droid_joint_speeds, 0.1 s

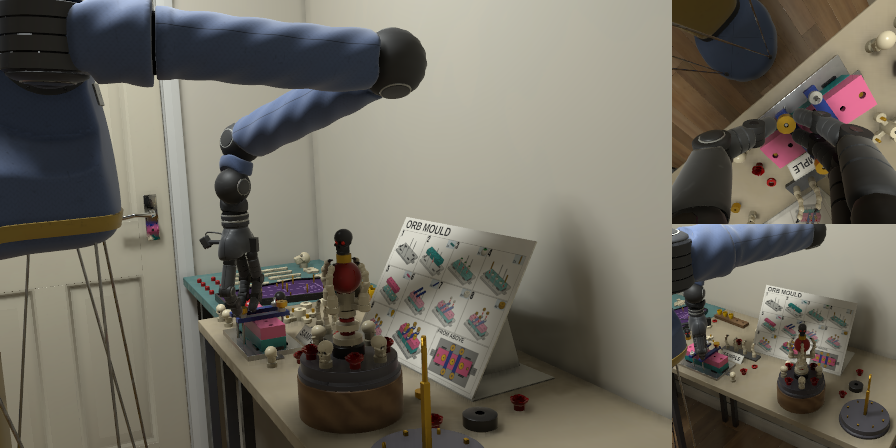R joints 86 10 -114 129 -71 -20 159, 420 52 102, 1 3 -100, 67 74 3, 20, tips 0 -21 175, 15 21 177, -15 22 178. Torso joints 837. Base. Camera 53 -1442 505, 37 92 -15, 92 -38 -5

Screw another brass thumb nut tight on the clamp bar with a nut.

[0.08, -0.04, -0.08, 0.01, 0.10, 0.02, -1.07, 0.87, 0.000, 0.000, 0.000, 0.000, 0.000, 0.000, 0.000, 0.000, 0.000, -0.003, 0.000, 0.000, 0.00]
